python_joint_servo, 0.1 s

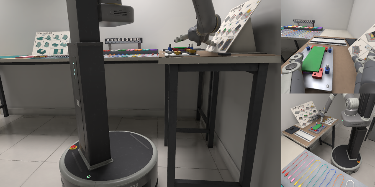R joints 79 67 31 105 23 73 -81, 504 -167 924, 52 82 -24, 85 -53 -1, 152, tips 0 -92 176, 30 123 159, 0 90 178, -30 124 157. Torso joints 815. Base. Camera -380 -998 909, 51 82 -26, 85 -53 -2
arm.servo_j([1.375, 1.162, 0.535, 1.828, 0.395, 1.274, -1.408])
arm.gripper.move(0.152)
arm.move_thumb(0.000, -0.092, 0.176)
arm.move_index(0.030, 0.123, 0.159)
arm.move_middle(0.000, 0.090, 0.178)
arm.move_ring(-0.030, 0.124, 0.157)
torso.move(0.815)
base.move(0.000, 0.000, 0.000)

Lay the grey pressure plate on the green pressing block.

arm.servo_j([1.384, 1.122, 0.547, 1.851, 0.401, 1.284, -1.396])
arm.gripper.move(0.136)
arm.move_thumb(0.000, -0.080, 0.176)
arm.move_index(0.030, 0.125, 0.157)
arm.move_middle(0.000, 0.078, 0.178)
arm.move_ring(-0.030, 0.125, 0.157)
base.move(0.000, 0.000, 0.001)
